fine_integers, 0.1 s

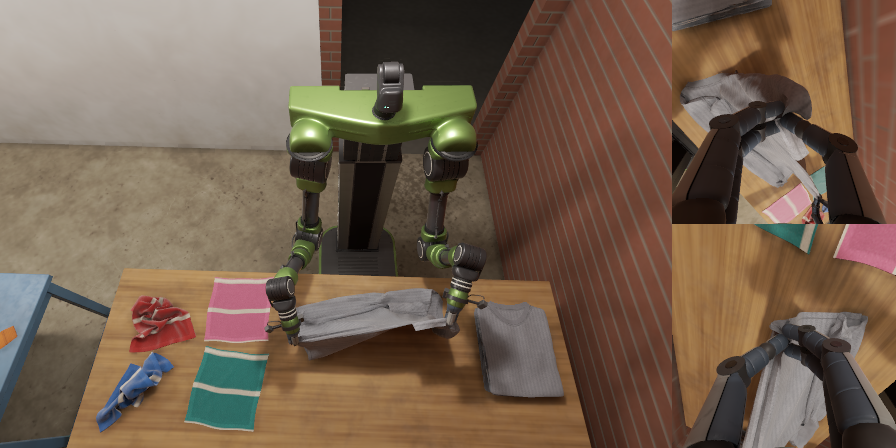R 578 -295 975, 26 0 -97, -90 -38 -24, 0, tips 0 -4 145, 12 6 148, -12 6 145. L 555 225 1129, 41 1 -91, 81 -45 37, 0, tips 0 4 141, 12 -8 144, -12 -8 144. Base. Camera 798 -151 2293, -46 1 -89, 1 100 0
57764,-29533,97524,-24711,16626,-3209,0,0,-415,14472,1151,641,14751,-1152,634,14460,55547,22523,112852,24483,15072,5359,0,0,440,14067,1152,-778,14399,-1151,-783,14404,0,0,0

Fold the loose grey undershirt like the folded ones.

57522,-29561,97697,-24718,16637,-3195,0,0,2076,12909,1152,-1728,13512,-1151,-983,13681,54994,22519,113192,24404,15039,5426,0,0,-1119,13184,1152,639,13736,-1151,583,13770,-19,-4,0
